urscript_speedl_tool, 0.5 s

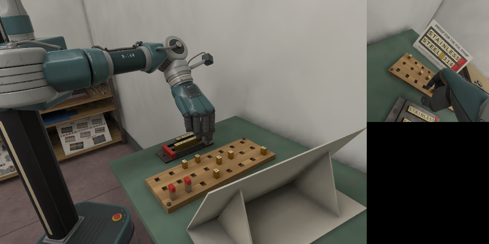R 23 299 534, 1 100 -1, 50 -2 -87, 9, tips 14 30 125, 15 64 126, 7 43 73, -10 41 65, -22 38 58. Camera 353, -4 43 90, 100 9 0

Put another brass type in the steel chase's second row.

speedl(in_tool([0.059, 0.119, 0.021, 0.03, 0.01, -0.05]), a=5)
rq_move(232)
set_thumb([0.000, 0.000, 0.000])
set_index([0.000, 0.000, 0.000])
set_middle([0.000, -0.001, 0.003])
set_ring([0.000, 0.000, 0.000])
set_little([0.000, 0.000, 0.000])
